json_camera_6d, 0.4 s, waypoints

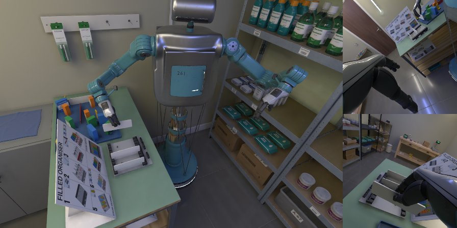R -297 48 1027, 29 71 64, 28 57 -77, 0, tips 15 41 124, 21 53 125, 4 54 125. L 459 -6 930, -6 77 63, 83 -31 46, 96, tips 15 12 123, 21 -106 124, 4 -106 125. Base. Camera 857, 6 -77 -63
{"right": {"position": [-0.297, 0.048, 1.027], "rotation": [0.916, -0.400, 0.037, 0.282, 0.575, -0.768], "gripper": 0.000, "thumb": [0.015, 0.041, 0.124], "index": [0.021, 0.053, 0.125], "middle": [0.004, 0.054, 0.125]}, "left": {"position": [0.459, -0.006, 0.930], "rotation": [-0.549, -0.556, 0.625, 0.834, -0.308, 0.459], "gripper": 0.096, "thumb": [0.015, 0.012, 0.123], "index": [0.021, -0.106, 0.124], "middle": [0.004, -0.106, 0.125]}, "base": [0.000, 0.000, 0.000]}

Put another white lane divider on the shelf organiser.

{"right": {"position": [-0.286, 0.114, 1.051], "rotation": [0.878, -0.463, 0.119, 0.390, 0.550, -0.738], "gripper": 0.000, "thumb": [0.017, 0.055, 0.119], "index": [0.020, 0.044, 0.122], "middle": [0.005, 0.050, 0.123]}, "left": {"position": [0.459, -0.006, 0.930], "rotation": [-0.549, -0.556, 0.625, 0.834, -0.307, 0.459], "gripper": 0.096, "thumb": [0.015, 0.012, 0.123], "index": [0.021, -0.106, 0.124], "middle": [0.004, -0.106, 0.125]}, "base": [0.000, 0.000, 0.000]}
